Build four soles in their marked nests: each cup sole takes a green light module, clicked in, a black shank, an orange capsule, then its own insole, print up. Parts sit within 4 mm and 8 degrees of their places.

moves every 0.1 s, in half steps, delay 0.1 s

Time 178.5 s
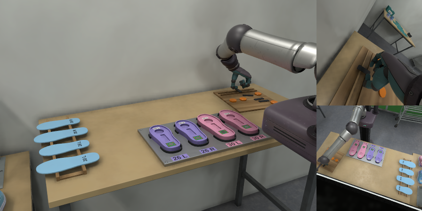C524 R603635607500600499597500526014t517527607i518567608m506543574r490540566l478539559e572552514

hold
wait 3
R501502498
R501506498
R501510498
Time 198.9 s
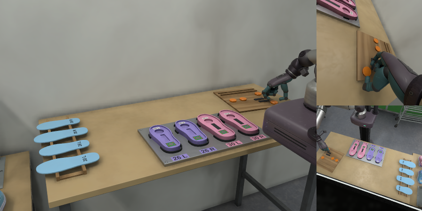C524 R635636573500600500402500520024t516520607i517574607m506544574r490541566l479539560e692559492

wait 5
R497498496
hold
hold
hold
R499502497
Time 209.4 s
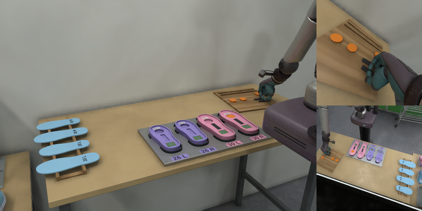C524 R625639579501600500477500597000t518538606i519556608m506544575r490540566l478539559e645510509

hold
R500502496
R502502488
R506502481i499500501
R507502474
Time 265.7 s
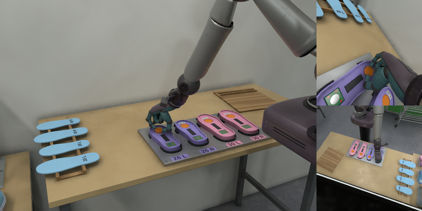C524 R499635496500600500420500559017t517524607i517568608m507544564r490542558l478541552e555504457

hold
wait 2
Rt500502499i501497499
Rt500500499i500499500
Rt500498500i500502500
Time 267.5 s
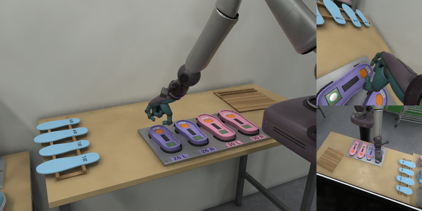C524 R499625496500600500420500559021t517522607i517573608m507543574r490541565l479539560e559499454

Rr500499501
hold
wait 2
Rt500500501i500501502m499500501
Rt501495508i500507510m499501511r500499505l500499501
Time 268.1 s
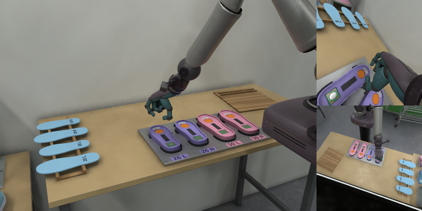C524 R499621495500600500420500559021t517522607i517573608m507543574r490540566l479539560e562496453

Rt501484516i501520517m498510532r499502525l502497513
Rt501473515i503526513m498538546r497527550l499509537
Rt498473507i505519505m498559536r498554548l493542546
Rt498484501m500542517r499562525l491562527
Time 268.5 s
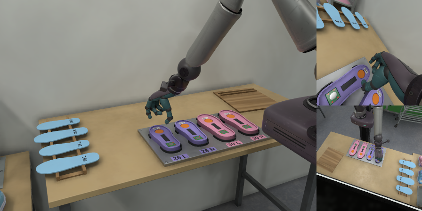C524 R499621495500600500420500559055t518505623i517594625m504556610r489543597l480537578e562496453

Rt498493499i502505499m501524501r500534505l495549504
Rm500511499r500517498l500524494
Rm500507499l501508496
Rr500505499l500506497 B500502500
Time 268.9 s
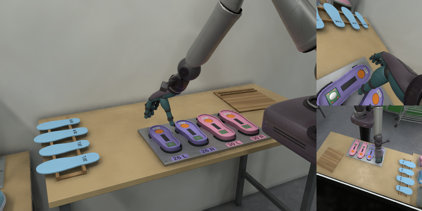C524 R499621495500600500420500559096t515488623i521605624m504603626r488602623l472599605e562496453

B500508500
B499517500
R499498497 B499527500
B499537500
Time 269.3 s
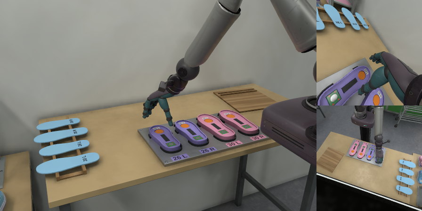C524 R497621494500600500420500559096t515488623i521605624m504606625r488606622l472604602e559496451

B500545499
B500552499
B499557499
B499562500
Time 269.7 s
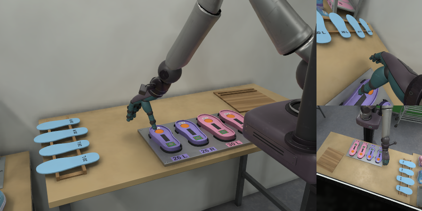C524 R481621487500600500420500560096t515488623i521605624m504606625r488606622l472605602e544496444

B499565500
B499566499
B499566499
B499564499
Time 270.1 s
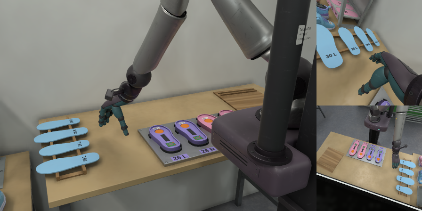C524 R456621477500600500420500560096t515488623i521605624m504606625r488607622l472605602e520496434

B499561500
B499556499
B500550500
B500543500
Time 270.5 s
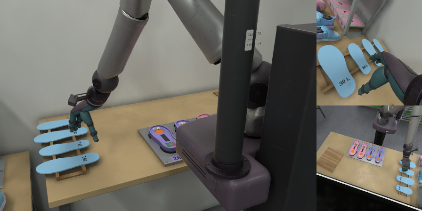C524 R433621467500600500420500560096t515488623i521605624m504606625r488607622l472605602e497496424

B500535500
B499526499
B500516500
hold
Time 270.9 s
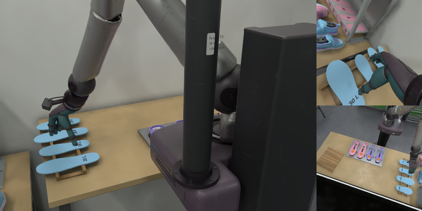C524 R419621461500600500420500560096t515488623i521605624m504606625r488607622l472605602e483496418

hold
hold
hold
hold
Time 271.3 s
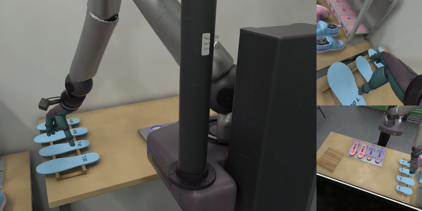C524 R419621461500600500420500560096t515488623i521605624m504606625r488607622l472605602e481496418

hold
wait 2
R503498499
R505500496500504500500t500509501i500491501m500490500r500490500l500492504
R511502488500512500500m500488500r500488500l500491505
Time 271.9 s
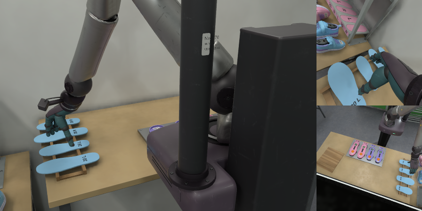C524 R418621460500600500420500560096t515488623i521605624m504606625r488607622l472605602e481496417

R521506475500522500500t500508501i500493501m500490500r500490500
R529508463500534500500t500505500i500496500l500499501
R536510456500542500500t500511501i500493501l501498501
R539512453500546500500t500502500i500498500
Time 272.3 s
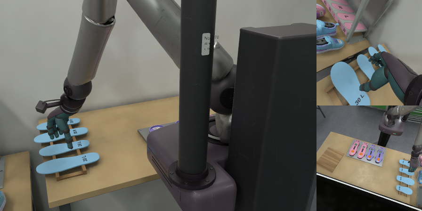C524 R420622458500600500426501567081t515498624i521595625m504594625r488594622l472596607e479497408

R539514453502548501500
R538520455502548501500
R530522462502542501500
R521524475502532501500
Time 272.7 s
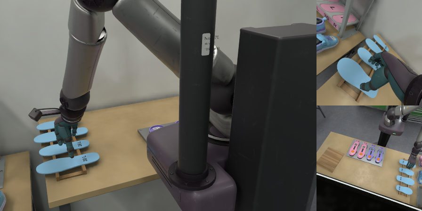C524 R426625450500600500446501584077t515501624i521593626m504593625r488594622l473595607e476504383

R511524488502522501500
R506522497500512500500
R503518499
hold
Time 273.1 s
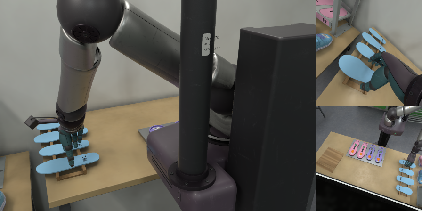C524 R429629447500600500460500592078t515501624i521593625m504593625r488594622l473595607e474514370

hold
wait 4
R501498503
hold
hold
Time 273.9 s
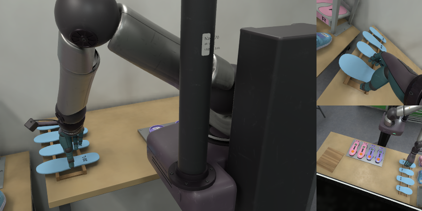C524 R429630447500600500460500592078t515501624i521593625m504593625r488594622l473595607e473515370

hold
hold
R502506501
R504514502500498500500
R504520502
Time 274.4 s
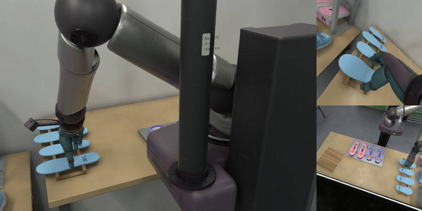C524 R428631447500600500460500592078t515501624i521593625m504593625r488594622l473595607e473515370

R504522502
R502518501
R502514501
hold
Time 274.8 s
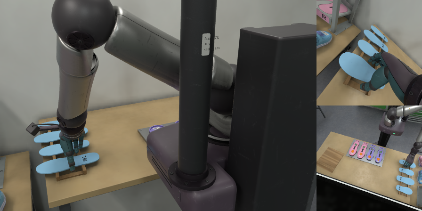C524 R428634447500600500459500591078t515501624i521593625m504593625r488594622l473595607e471516372

hold
hold
Rt500505500i500495500m500495500r500496500l500496502
hold
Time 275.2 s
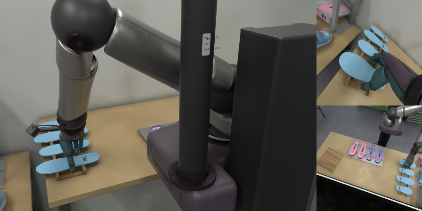C524 R428634447500600501459499591077t515501624i521593625m504593625r488594622l473594607e471517372

Rt500505500i500496500m500495500r500495500l500496501
Rt500504500i500495500m500495500r500495500l500494501
Rt500504500m500495500r500495500l500494500
Rt500504500i500495500m500495500r500494500l500495500
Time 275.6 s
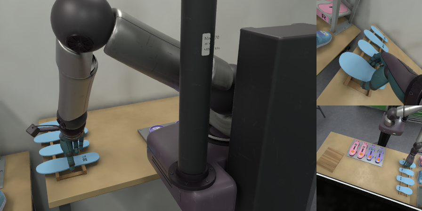C524 R428634448500600501459499591064t515507624i521586625m504586625r488592621l473587609e471517372

Rt500504500i500495500m500495500r500499500l500495500
Rt500499500i500501500m500495500l500495500
Rt499500500i500501500m500499500r500499501l500497500
Rt500506500i500498500r500498501
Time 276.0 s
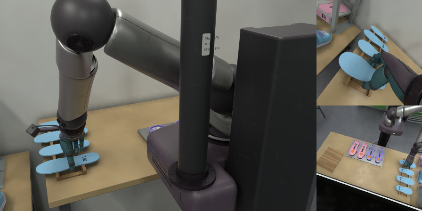C524 R428634448500600501459499591061t515507624i521585626m504581626r488590621l473580609e471517372

R503498499t500510500i500495500
R505480498t501508500i500496500m500499500r500499500
R511458501498502499500i500495500m500497499
R541442518500514500500m500496499r500499500
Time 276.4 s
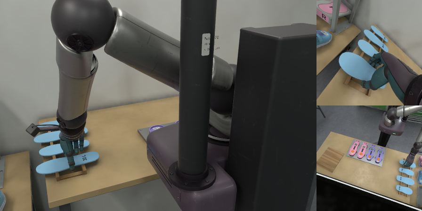C524 R429633447500600500459500591059t515509625i521584626m504583626r488589622l473579609e471517371

R572442535500526500500t500507500r500499500
R605460550500538500500m500497500
R620476556499544502500
R627490560500546500500
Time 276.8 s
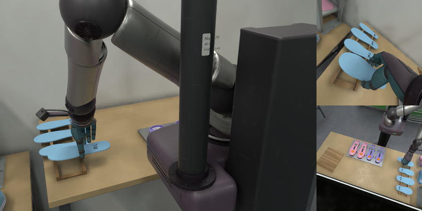C524 R440625453500600500473500596059t515509625i521584626m504582625r488589621l473579609e476512370

R629496561500546500500
R630498562500546500500
R630500562500546500500
R630500562500546500500
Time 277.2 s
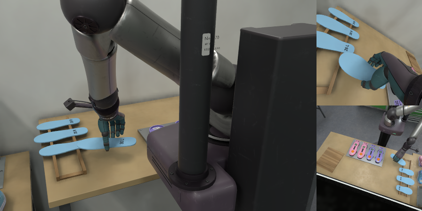C524 R460624462500600500498500600059t515509625i521584626m504582626r488588621l473579609e475510373

R630500562501546498500
R630500562501546498500
R630500562501548498500
R629500559500548500500
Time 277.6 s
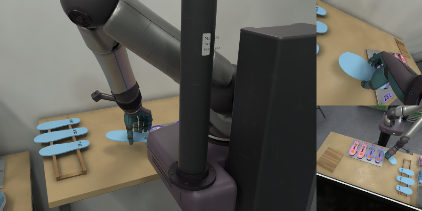C524 R481625472500600500524500597059t515509625i521584626m504582626r488588621l473579609e472509383

R629498559500546500500
R629498559500546500500
R631498560500546500500
R630500562500546500500
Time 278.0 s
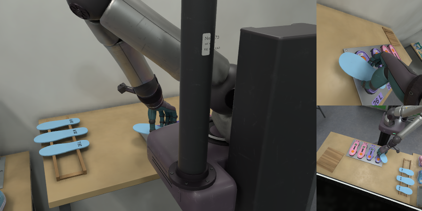C524 R501624482500600500548500588059t515509625i521584626m504582626r488588621l473579609e469508399

R630500562500546500500
R629500561501546498500
R629498559501546498500e503530611
R630498557501546498500e506536610
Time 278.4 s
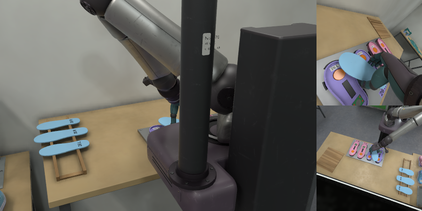C524 R522625492500600500569500572059t515509625i521584626m504582626r488588621l473579609e470508419

R629498559500546500500e511540613
R629500559500546500500e516546613
R622502555500544500500
R600506546501534498500
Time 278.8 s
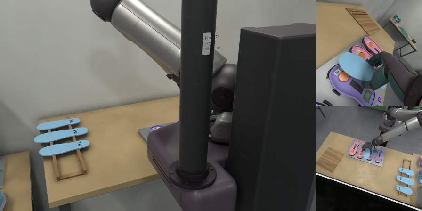C524 R542625501500600499585501552059t515509625i521584626m504582626r488588621l473579609e472514437

R574510531501524498500
R543514517
R521514507
R506510501500502500500
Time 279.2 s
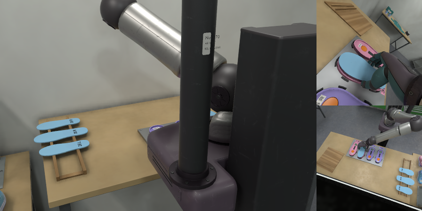C524 R554626507500600500591500540059t515509625i521584626m504582626r488588621l473579609e475520449

hold
hold
hold
hold
hold
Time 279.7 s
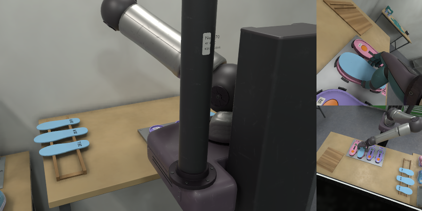C524 R554627507500600500592500540059t515509625i521584626m504582626r488588621l473579609e475521451

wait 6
R502500496
R503500495
R502502492
R503502495502500501500
R502506496
R504510497
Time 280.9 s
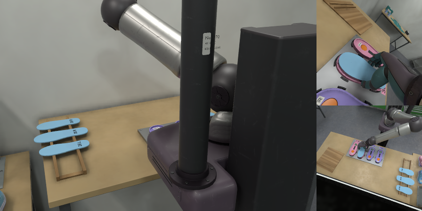C524 R554628506500600500592500540059t515509625i521584626m504582626r488588621l473579609e475521450

R501510498
R503508499
hold
R503502499
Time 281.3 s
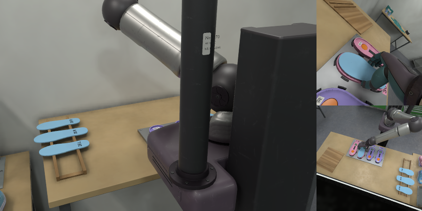C524 R554629506500600500592500540059t515509625i521584626m504582626r488588621l473579609e476521451

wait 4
R502498496
R502496496
hold
R501500498
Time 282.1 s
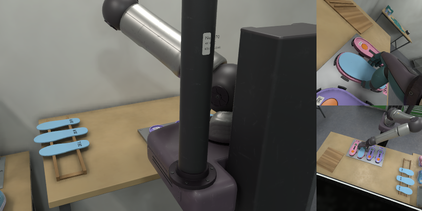C524 R554630506500600500592500540059t515509625i521584626m504582626r488588621l473579609e476521451

hold
hold
R503500499
hold
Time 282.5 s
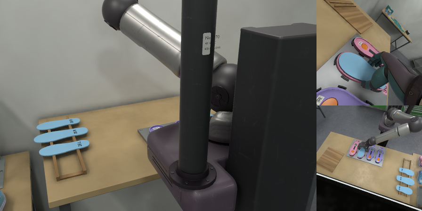C524 R554630506500600500592500540059t515509625i521584626m504582626r488588621l473579609e476521451

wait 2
Rt500505500i500497500m500498500r500499500
Rt500502500i500499500m500499500
Rt500499500i500501500m500501500r500501500l500501500
Rt500497500i500503500m500503500r500504500l500504500
Rt500495500i500505500m500505500r500506500l500505500
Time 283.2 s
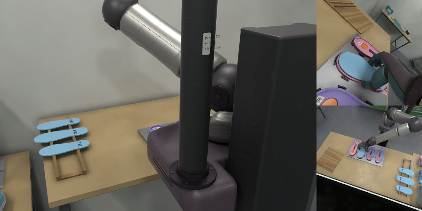C524 R554630506500600500592500540061t515508625i521585626m504582626r488588621l473580609e476521451

Rt500496500m500505500r500501500l500505500
Rt500498500i500502500m500505500l500507500
hold
R501496498
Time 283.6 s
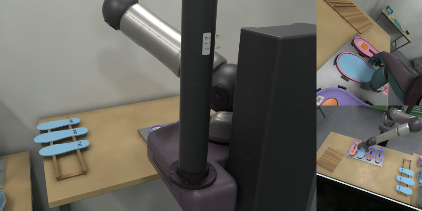C524 R554630506500600500592500540070t515504625i521589626m504588626r488591622l472588609e476521451

R489482496500498500500i500501500l500502499
R471468491500492500500
R431468481500480500500
R398476470500468500500
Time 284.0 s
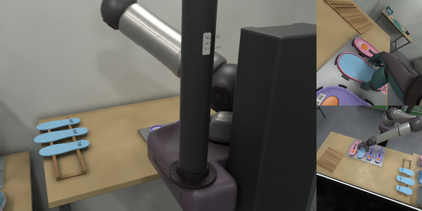C524 R552628505500600500591500541071t515504625i521590626m504590626r488591622l473589609e474520449

R370488463500458500500
R360494460500452500500
R356498460499450502500
R356500458499450502500
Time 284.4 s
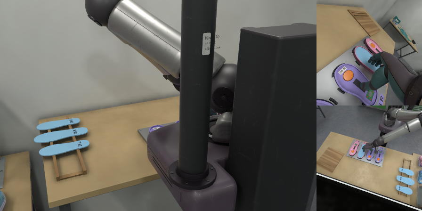C524 R534624500501600500581499558071t515504625i521590626m504590626r488591622l473589609e469516432

R358500459499452502500
R358500459500452500500
R356500460500452500500
R356500460500450500500
